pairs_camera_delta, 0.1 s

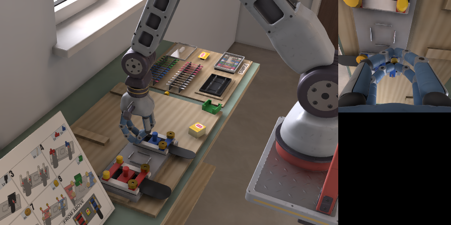R -96 66 1354, -7 82 58, -96 -22 19, 0, tips 19 -7 146, 18 6 147, -18 5 144, -18 -8 144. Camera 899, 6 -83 -56

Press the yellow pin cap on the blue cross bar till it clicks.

position x=+0 y=+16 z=+11 rotation rx=-1.3 ry=-0.1 rz=-0.1 thumb thumb_x=+0 thumb_y=+3 thumb_z=-1 index index_x=+0 index_y=-5 index_z=-2 middle middle_x=+0 middle_y=-5 middle_z=+0 ring ring_x=+0 ring_y=+7 ring_z=+0
